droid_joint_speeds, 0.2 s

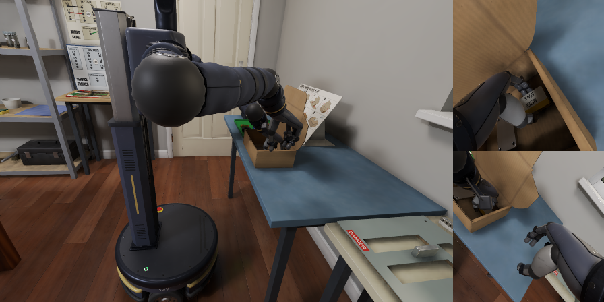R joints 83 86 -88 138 64 -57 40, 412 -271 915, 0 0 -100, 94 34 0, 46, tips 15 16 124, 23 78 125, 7 78 125, -10 40 66, -21 39 60. L joints 60 12 -89 100 23 -88 88, 488 -50 761, 0 1 -100, -100 0 0, 40, tips 15 -18 124, 24 -72 125, 7 -73 125, -10 -43 56, -22 -42 51. Torso joints 632. Base. Camera 148 -846 1182, 14 89 -44, 99 -13 6

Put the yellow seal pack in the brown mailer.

[0.00, 0.00, 0.00, -0.01, 0.01, 0.00, -0.01, 0.52, 0.000, 0.000, 0.000, 0.000, 0.000, 0.000, 0.000, 0.000, 0.000, 0.000, 0.000, 0.000, 0.000, 0.000, 0.000, -0.01, 0.01, -0.01, -0.01, -0.01, 0.01, 0.00, 0.74, 0.000, 0.000, 0.000, 0.000, 0.000, 0.000, 0.000, 0.000, 0.000, 0.000, 0.000, 0.000, 0.000, 0.000, 0.000, -0.002, 0.000, 0.000, 0.00]
